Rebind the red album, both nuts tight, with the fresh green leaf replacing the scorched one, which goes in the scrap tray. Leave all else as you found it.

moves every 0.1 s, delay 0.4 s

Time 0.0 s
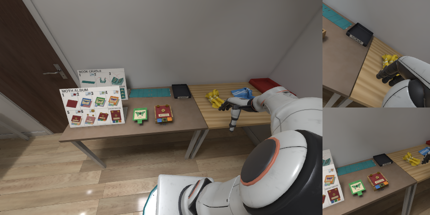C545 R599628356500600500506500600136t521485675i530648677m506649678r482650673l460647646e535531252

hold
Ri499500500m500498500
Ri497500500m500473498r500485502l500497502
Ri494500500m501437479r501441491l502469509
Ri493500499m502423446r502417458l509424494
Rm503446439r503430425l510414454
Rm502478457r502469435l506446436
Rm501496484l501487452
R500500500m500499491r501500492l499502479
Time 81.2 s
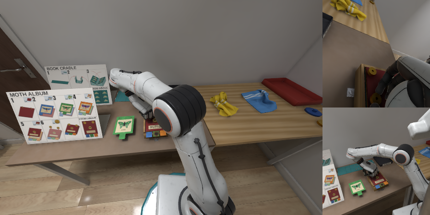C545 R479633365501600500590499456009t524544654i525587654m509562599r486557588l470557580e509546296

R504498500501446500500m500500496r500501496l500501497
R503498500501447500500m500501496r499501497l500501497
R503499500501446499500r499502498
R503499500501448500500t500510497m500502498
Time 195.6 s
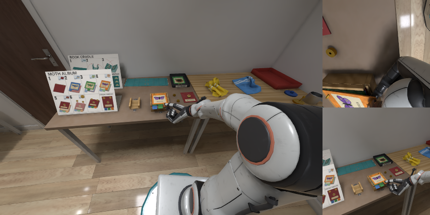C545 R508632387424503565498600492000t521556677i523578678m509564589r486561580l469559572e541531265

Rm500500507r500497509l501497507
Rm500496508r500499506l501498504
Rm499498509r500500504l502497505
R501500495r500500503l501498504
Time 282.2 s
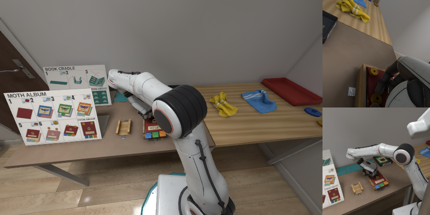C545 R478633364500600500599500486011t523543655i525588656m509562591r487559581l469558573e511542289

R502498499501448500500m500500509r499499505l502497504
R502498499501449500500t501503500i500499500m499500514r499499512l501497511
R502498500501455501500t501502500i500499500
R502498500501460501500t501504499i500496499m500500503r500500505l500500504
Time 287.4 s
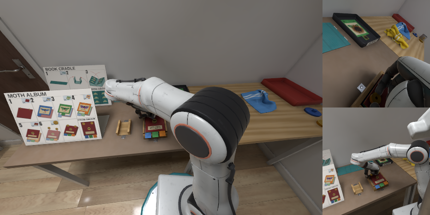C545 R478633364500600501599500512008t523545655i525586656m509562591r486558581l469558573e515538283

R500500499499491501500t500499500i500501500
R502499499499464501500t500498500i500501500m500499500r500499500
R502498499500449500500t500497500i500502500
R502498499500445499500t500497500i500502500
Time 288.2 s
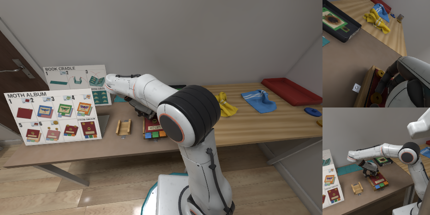C545 R478634364500600499598500519013t523541655i525589657m509562591r486558581l469558574e515538282

R502498500502453501500t500505500i500496500m500500511r499500510l501497509
R502498500502458501500t500504499i500497499m500500508r499500507l501498508
R502498500501462501500t500501500i500499500r499500505l501499507
R502498500501469501500i500499500
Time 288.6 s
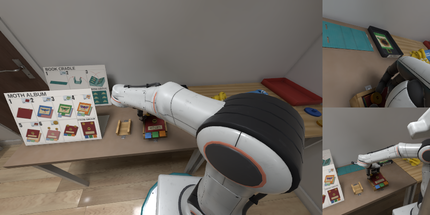C545 R479634365501600498554501584014t524541655i525591657m509561597r487557586l469558576e531531265

R502497501502483501500t501503499i501494498m500501499r500500499l500500499
R502498501501500501500t501507497i501490496m500500496r500500496l501500496
R501499499500518501500t501509496i502489495m500500495l501501496
R500499499501531501500i502491496m500500495r500500496l501501496
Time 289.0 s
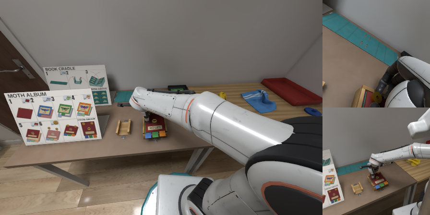C545 R479634365501600499500501600010t524544655i525590657m509561605r486557594l470555585e540531255

R500499499501537500500t502509497m500500495r500500496l501501496
R499499499500543500500t502509497m500500496r500501496
R499499499499548500500t502508498i501492497m500500496r500501496l500501497
R499500499499550499500t502507497i501493497m500500496r500501496l500501497
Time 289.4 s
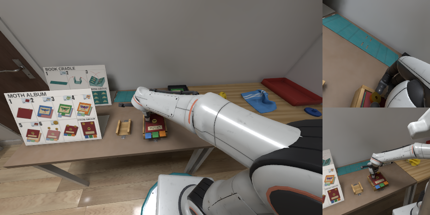C545 R479634365500600500520500598007t524545654i525586656m509562600r486557589l470556580e539531257

R499500499499551499500t502506498i501495498m500500496r500501496l500501497
R498500500499553499500t501505498i500496498m500501496r500501496l500501497
R499500500498555500500t502504499i500497499r500501497
R499501500498554500500i500498499m500502498r500502498l500501498
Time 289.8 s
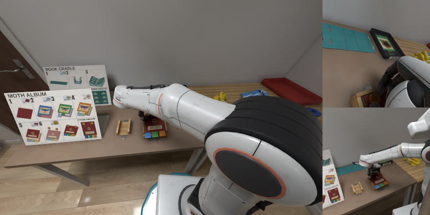C545 R479633364499600501579500561007t524545654i525586656m509562594r486558584l470557576e525533271

R499501501498553500500t501503499l500501500
R499501501498534501500t500501499i500499499m500500501r500500501l500500501
Rt499500500i500500499m500499501r500499501
R501500499499482500500t500499500i500501500
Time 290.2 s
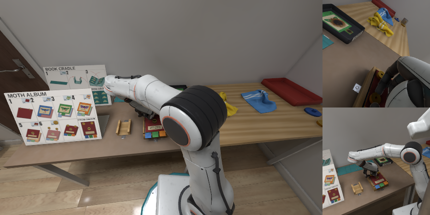C545 R478633364500600501599500484009t524545655i525587657m509563590r486559580l469559573e511542289

R502499499499458500500t501498500i500501500
R502498498500447500500t501497500i500502500
R502498499501444500500t500497500i500502500
R502498499501445500500
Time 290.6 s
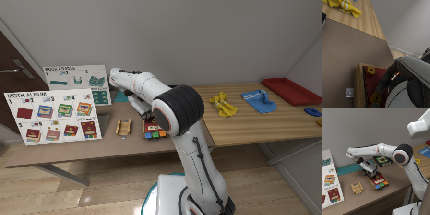C545 R478634364500600500594500466010t523544654i525588656m509563591r486559581l469559574e509545293

R502497499501447500500t500499500i500502500m500499502r500499502l501499501
R502498500501449500500t501501500m500499506r500498504l500499502
R502498500501449500500t501503500i500499500m499499513r500499509l501497507
R502498500501453501500t501502500i500499500m499500512r499500511l501498510
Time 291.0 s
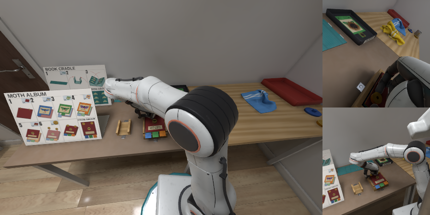C545 R478634364500600499589500545014t523541654i525590656m509563591r486559581l469559574e520535276

R502497500502459502500t501504499i500497499m500501507r499500507l501499507
R502498500501462502500t500502500i500497500m500501503r500500504l500500504
R502498500501474501500t500501500i500498500r500500501
R502498501502487501500t500503499i501495498m500500498r500501497l501500498
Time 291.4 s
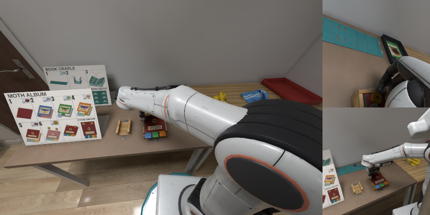C545 R479634365501600498535501594012t524543654i525591656m509561603r486557590l470556581e535531261

R501499500501505501500t501507497i502492496m500500495r500500496l501501496
R501499499500523501500t501508497i502491496r500500496
R500498499501533501500t501509497i501491497m500500495r500500496l501501496
R500498499501540500500t501509497m500500496r500500496
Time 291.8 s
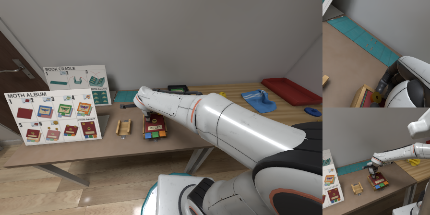C545 R479634365501600500495501600009t525545654i525589656m509562605r486557593l470556584e541531254

R499499499500545500500t501510497i501491497m500500496r500501496l501501497
R499500499499549500500m500500496r500501496l500501497
R499500499499551499500t501508497i501492497m500500496r500501496l500501497
R499500499498553499500t502506498i501494498m500500496r500501496l500501497
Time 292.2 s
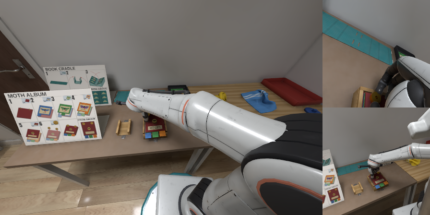C545 R479633365499600500539500592007t524546654i525587656m509562598r486557587l470557579e536531260

R499501500498554500500t502505498i501496498m500501496r499501496l500501497
R499501500498555500500t502504498i501497498m500501497r499501497
R499501500498556500500t501504499i500498499m500502498r499502498
R499501501498548500500t501503499m500501500r500501500
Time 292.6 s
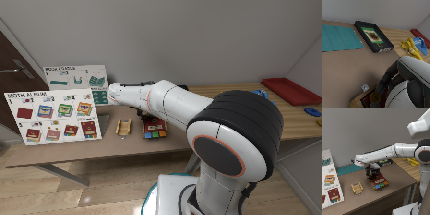C545 R479633364499600501592500540007t524546654i525587657m509562593r486558583l470558575e520535276

R499501501499529500500t500501500i500499500m500499501r500500501
R500501500499510500500t500499500i500501500r500499501l500500501
Ri500501500
Rt501498500i500502500
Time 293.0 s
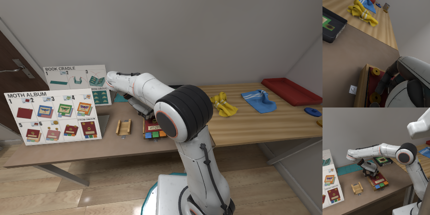C545 R478633364500600501593500462009t524545655i525587657m509564590r486560580l469559573e509545294

Rt501497500i500502500
Rt501497500i500503500
R501499499500493501500t500498500m500500502r500499502l501499501
R502499499500472500500m500499505r500499503l501499502
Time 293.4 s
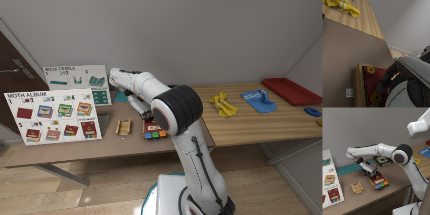C545 R477634364501600500589499454011t523543655i525589657m509562591r486559581l469559574e508546296

R502498498500453500500
R502498498501446500500t500501500r500500502l501499502
R502498499501446500500t500501500
R502498499501447500500r500500501
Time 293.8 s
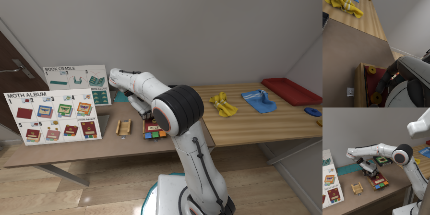C545 R478634364500600499596500471015t524541655i525591656m509562593r486558583l469558575e509544292

R502498500501449500500
R502498500502449500500
R502498500502450501500t500502500i500498500m500500510r500499509l501498508
R502497499501455501500t500505500i500495500
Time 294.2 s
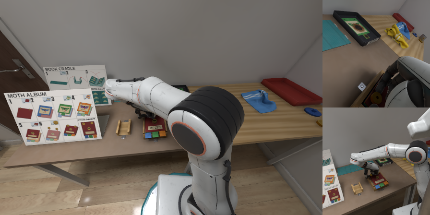C545 R478634364500600499586501550014t524541655i525592657m509561596r486558585l469557577e521534275

R502497500501461501500
R502498500501465501500t500499500i500499499
R502498501502477502500t500501499i500497498m500501498r500501498l500501499
R502498501502492502500t500505497i501493496m500500495r500500496l500500496
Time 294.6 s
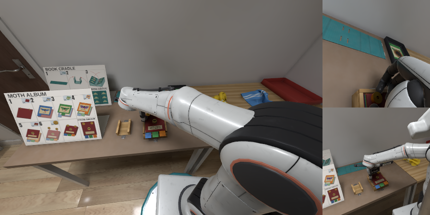C545 R479634364501600498530501595011t524543655i525590657m509561604r486557592l470555583e536531260

R502499500501511501500t501509496i502491496r500500496l501500496
R501499499500527501500t501506497i501493497m500500495r500500496l501501496
R500498499500535500500t501507498i501493498m500500495r500500496l501501496
R499498499500541500500t501508497i501492497r500500496
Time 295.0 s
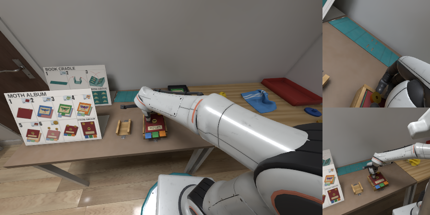C545 R479634365501600500495500600009t524545654i525588656m509562603r486557592l470556583e541531254

R499499499500546500500t501509497i501491497m500500496r500501496l500501497
R499500499500551499500t502509497m500500496r500501496l500501497
R499500499499552499500t502508497i501493497m500500496r500501496l500501497
R498500499498553500500t502506498i501495498m500501496r499501496l500501497
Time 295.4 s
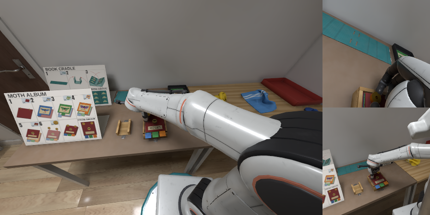C545 R479634364499600500543500590007t524545654i525587656m509562597r486557587l470556578e535531261

R499501500498554500500t502505498i501496498
R499501500498555500500m500502498r499502498l500501498
R499501500498555500500t501504498i500497498l500501499
R499501500498543500500t501502499i500498499r500501500
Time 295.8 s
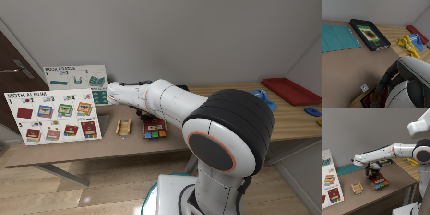C545 R479633364499600501594500534007t524545654i525586656m509562592r486558582l470558574e519536278

R499501501499522500500t500501500i500500501m500499501r500499501l500499501
R501500500499494500500t500499500i500501500
R502499499499467500500t500498500i500501500
R502499498500450500500t500498500i500502499l501500500
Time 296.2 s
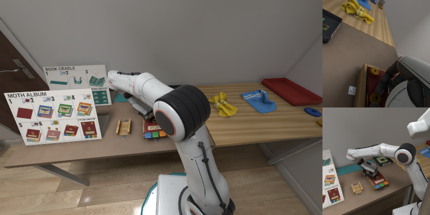C545 R478634364500600501591500460009t524544654i525587656m509564590r486560580l469559572e509545294

R502498499500445500500t500498500i500502500
R502498500501445500500i500502500
R502498499501446500500m500499502r500500502l501499502
R502497499501448500500i499502500m500499505r500499503l501498503
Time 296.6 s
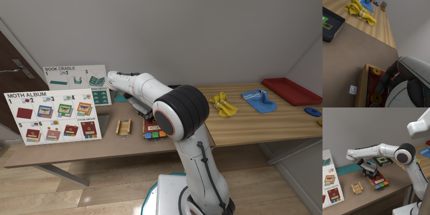C545 R478634364500600499600500496012t524543654i525589656m509563591r486558581l469558573e512541287

R502497500501450501500m500499507l501499505
R502498500501451501500t500505500i500496500m500500513r500499511l501498510
R502498500502457501500t501503500i500498500m500500510l501499508
R502498500502462501500t501500500i500500501
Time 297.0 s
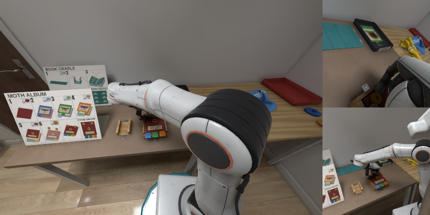C545 R479634364501600499571500570014t524541654i525591656m509562593r486558583l469557575e526533270

R502498500501468502500i500499500
R502498501501482502500t500503499i501495498m500501499r500501499l500500499
R502498501501498501500t501508497i502491496m500500496r500500496l500500496
R501499500500517501500t501510496i502490495m500499495r500500496l501500496
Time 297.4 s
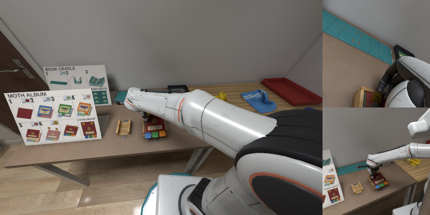C545 R479634365502600499511501599011t524544654i525590657m509561605r486557593l470555584e539531257

R500499499501530501500m500500495r500500496l501501496
R500498499501537500500t501509498i501492497m500500495r500500496l501501496
R500498499500543500500t501508498m500500496r500501496
R499499499499548500500t501509497i501491497m500500496r500501496l500501497
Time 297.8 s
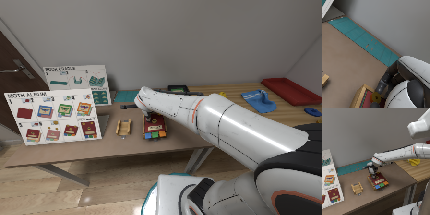C545 R479634365500600499506501600007t525545653i526587655m509561602r486557590l470556581e540531255

R499500499499550499500m500500496r500501496l500501497
R499501499499551499500t501508497i501492497m500500496r500501496l500501497
R499501499499553499500t501507497i501493497m500501496r499501496l500501497
R499501500498555500500t501506498i501494498m500501497r499501497
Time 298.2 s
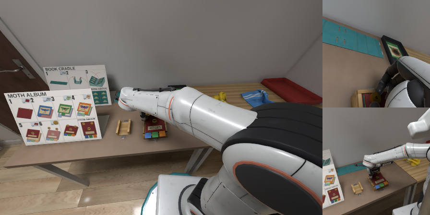C545 R479633364499600500564501577007t524546654i525587656m509561596r486558585l470557577e530532266

R499501500498555500500t501506498i501495498m500502498r499502498l500501498
R499501500498553500500t501505498i501496498l500501499
R499501500498537500500t500502499i500498499m500501500r500501500
Rt501500500i500501500m500499501r500499501l500499501
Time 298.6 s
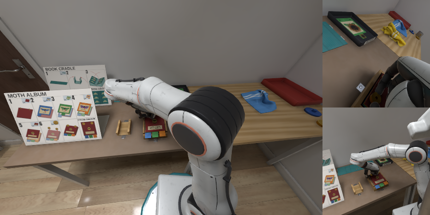C545 R478633364500600501600500508008t524545654i525587656m509562591r486559581l469558573e514539284

R501500500499485501500t501499500
R502500499500460501500t501498500i500502500
R502498498500448500500t500497500i500502500l501500500
R502498499500445500500
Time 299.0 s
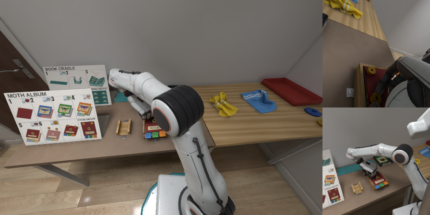C545 R477634364501600500589499455009t523544654i525587656m509563590r486559580l469559573e508546295

R502498500501446500500i500502500
R503498499501447500500
R502498499501448500500m500500501r500500501l501500501
R502498500501449501500t500501500
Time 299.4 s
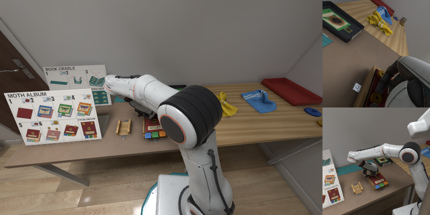C545 R478634364500600499597500524013t524542654i525590656m509562591r486559581l469558573e516537281

R502498500501454501500t501502500i500499500m499499515r500499513l501497511
R502498500502459501500t501504499i500498499m499499513r500499511l501497510
R502498500501463502500t500502500i500498500m500500511r500499509l501498508
R502498501501472502500i500499500m500501503
